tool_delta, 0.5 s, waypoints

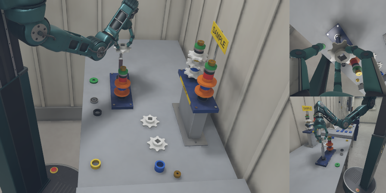R -55 748 1377, 1 100 -1, 50 -1 -87, 61, tips 0 -52 153, 28 16 154, -27 16 154. Base. Camera 995, 5 62 78, 100 -9 0

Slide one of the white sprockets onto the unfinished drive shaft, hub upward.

R497489627461500495486t500500500i487493496m512493496 B500500500
